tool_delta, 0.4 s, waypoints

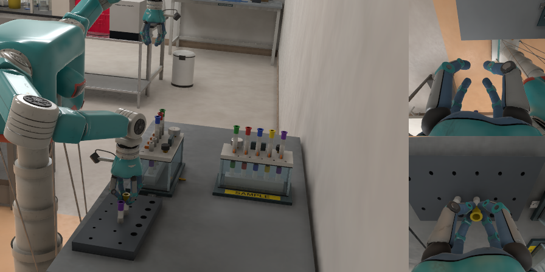R -156 662 1229, 0 100 0, 81 0 58, 10, tips 0 -12 122, 11 0 123, 0 11 123, -12 0 123. L -167 386 1988, -1 100 0, 59 0 -81, 36, tips 0 25 123, 25 0 123, 0 -25 123, -25 0 123. Base. Camera 1555, 3 36 93, 100 -8 0

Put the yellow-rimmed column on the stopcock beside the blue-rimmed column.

R502502478500500500490t500520487i472500479m500471478r529500479 L500500500500500500499t500500500i500500500m500500500r500500500 B500500500
